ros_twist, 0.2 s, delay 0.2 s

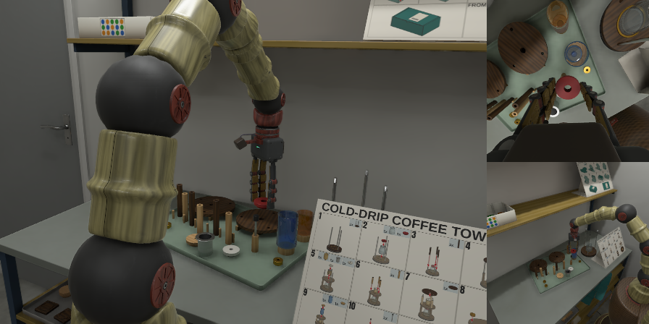R 639 -104 998, 1 0 -100, -78 -63 -1, 54. Base. Camera -361 -225 1397, 94 17 -28, 19 -98 2

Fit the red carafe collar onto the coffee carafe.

twist: {linear: {x: -0.006, y: -0.235, z: 0.003}, angular: {x: 0.04, y: 0.03, z: 0.37}}
gripper: {position: 0.044}
cmd_vel: {linear: {x: 0.000, y: 0.000}, angular: {z: 0.00}}
